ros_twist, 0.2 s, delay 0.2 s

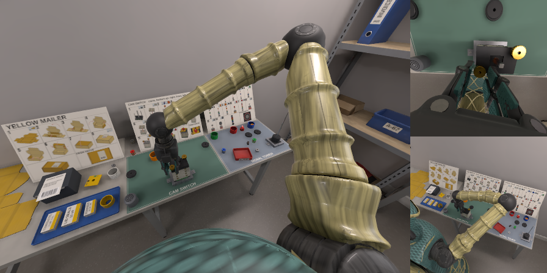R 517 -23 136, -1 0 -100, -21 -98 0, 31. Base. Camera 129 -31 637, 70 -27 -66, -36 -93 0

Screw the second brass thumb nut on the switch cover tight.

twist: {linear: {x: 0.008, y: -0.015, z: -0.002}, angular: {x: 0.01, y: 0.02, z: 1.93}}
gripper: {position: 0.031}
cmd_vel: {linear: {x: 0.000, y: 0.000}, angular: {z: 0.00}}
